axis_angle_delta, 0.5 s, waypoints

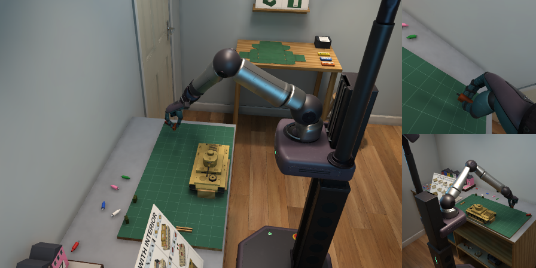R 620 -197 111, 0 0 -100, 100 -6 0, 10, tips 15 32 124, 23 57 125, 7 57 125, -10 43 56, -22 41 51. Base. Camera 291 1112 1010, 12 -81 -58, -99 -15 0

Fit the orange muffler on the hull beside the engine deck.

position: -5.8 2.7 1.5; rotation: 0.00 0.00 -1.00 23.6; gripper: 0.0; thumb: 0.2 1.4 -0.4; index: -0.1 -0.8 -0.3; middle: -0.1 -0.7 -0.3; ring: 0.0 0.1 0.0; little: 0.0 0.0 0.0
base: -0.1 0.0 0.0
